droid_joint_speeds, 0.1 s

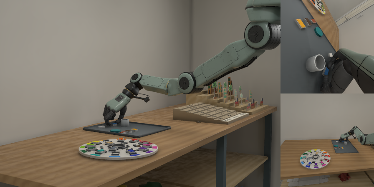R joints 10 55 41 39 -78 -103, 852 -9 9, 38 -5 -92, 13 99 0, 17, tips 22 31 129, 23 81 131, 8 53 89, -13 49 80. Torso joints 544. Base. Camera -444 1566 364, 58 -81 -10, -82 -58 0

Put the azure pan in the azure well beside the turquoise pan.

[0.00, 0.00, 0.00, 0.00, 0.00, 0.00, 0.90, 0.000, 0.025, 0.000, 0.005, -0.030, 0.000, 0.000, 0.000, 0.000, 0.000, 0.000, 0.000, 0.000, 0.000, 0.000, 0.00]
